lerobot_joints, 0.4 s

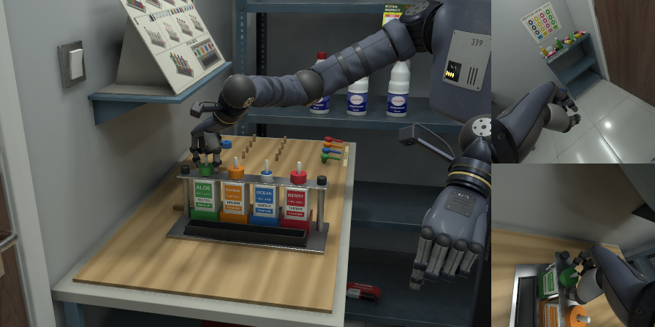R joints 58 20 -54 74 17 -109 96, 644 -223 161, 0 0 -100, 41 -91 0, 26, tips 11 18 124, 18 74 126, 6 45 69, -10 42 62, -21 41 56. L joints 78 81 -94 124 31 -71 107, 499 410 202, 24 -5 -97, -69 -71 -14, 0, tips 15 -37 124, 17 -57 126, 6 -44 74, -10 -40 66, -21 -39 60. Torso joints 781. Base. Camera 915 931 610, -29 -89 -35, -95 31 -1
{"right_j1.pos": 58.2, "right_j2.pos": 19.9, "right_j3.pos": -54.2, "right_j4.pos": 74.1, "right_j5.pos": 16.6, "right_j6.pos": -109.1, "right_j7.pos": 96.4, "right_grip.pos": 27, "right_thumb_x.pos": 11.2, "right_thumb_y.pos": 17.9, "right_thumb_z.pos": 124.1, "right_index_x.pos": 18.2, "right_index_y.pos": 73.5, "right_index_z.pos": 125.6, "right_middle_x.pos": 6.3, "right_middle_y.pos": 44.8, "right_middle_z.pos": 69.0, "right_ring_x.pos": -10.1, "right_ring_y.pos": 42.1, "right_ring_z.pos": 61.8, "right_little_x.pos": -21.3, "right_little_y.pos": 40.9, "right_little_z.pos": 55.8, "left_j1.pos": 77.7, "left_j2.pos": 81.4, "left_j3.pos": -94.4, "left_j4.pos": 123.6, "left_j5.pos": 31.2, "left_j6.pos": -71.4, "left_j7.pos": 106.6, "left_grip.pos": 0, "left_thumb_x.pos": 14.8, "left_thumb_y.pos": -37.0, "left_thumb_z.pos": 124.0, "left_index_x.pos": 16.5, "left_index_y.pos": -56.9, "left_index_z.pos": 125.7, "left_middle_x.pos": 6.4, "left_middle_y.pos": -43.5, "left_middle_z.pos": 74.2, "left_ring_x.pos": -9.9, "left_ring_y.pos": -39.9, "left_ring_z.pos": 65.8, "left_little_x.pos": -21.4, "left_little_y.pos": -38.9, "left_little_z.pos": 59.6, "t1.pos": 781.5, "forward.pos": 0.0, "left.pos": 0.0, "turn_left.pos": 0.0}

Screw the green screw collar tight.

{"right_j1.pos": 58.2, "right_j2.pos": 19.9, "right_j3.pos": -54.2, "right_j4.pos": 74.1, "right_j5.pos": 16.6, "right_j6.pos": -109.1, "right_j7.pos": 96.4, "right_grip.pos": 6, "right_thumb_x.pos": -1.2, "right_thumb_y.pos": 34.2, "right_thumb_z.pos": 124.2, "right_index_x.pos": 31.6, "right_index_y.pos": 58.5, "right_index_z.pos": 124.3, "right_middle_x.pos": 6.2, "right_middle_y.pos": 44.8, "right_middle_z.pos": 68.2, "right_ring_x.pos": -10.2, "right_ring_y.pos": 42.1, "right_ring_z.pos": 61.4, "right_little_x.pos": -21.2, "right_little_y.pos": 40.9, "right_little_z.pos": 55.3, "left_j1.pos": 77.7, "left_j2.pos": 81.4, "left_j3.pos": -94.3, "left_j4.pos": 123.6, "left_j5.pos": 31.2, "left_j6.pos": -71.4, "left_j7.pos": 106.5, "left_grip.pos": 0, "left_thumb_x.pos": 14.8, "left_thumb_y.pos": -36.9, "left_thumb_z.pos": 124.0, "left_index_x.pos": 16.5, "left_index_y.pos": -56.8, "left_index_z.pos": 125.7, "left_middle_x.pos": 6.4, "left_middle_y.pos": -43.5, "left_middle_z.pos": 74.3, "left_ring_x.pos": -10.0, "left_ring_y.pos": -39.9, "left_ring_z.pos": 65.8, "left_little_x.pos": -20.5, "left_little_y.pos": -39.3, "left_little_z.pos": 59.4, "t1.pos": 781.5, "forward.pos": 0.0, "left.pos": 0.0, "turn_left.pos": 0.0}
